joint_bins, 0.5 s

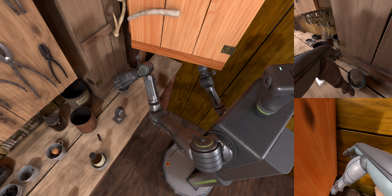R joints -1 1 129 -68 -27 163, 571 -342 1301, 84 21 51, 22 -97 3, 114, tips 18 -13 147, 25 124 148, 5 125 149, -15 125 145, -33 123 122. L joints 47 -5 98 -39 -108 71, 764 193 1208, 44 -11 -89, -33 -94 -5, 114, tips 18 13 147, 25 -124 148, 4 -125 149, -15 -125 145, -33 -123 122. Torso joints 907. Camera 156 528 2032, 39 -37 -84, -66 -75 2

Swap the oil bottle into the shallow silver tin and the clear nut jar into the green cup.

done
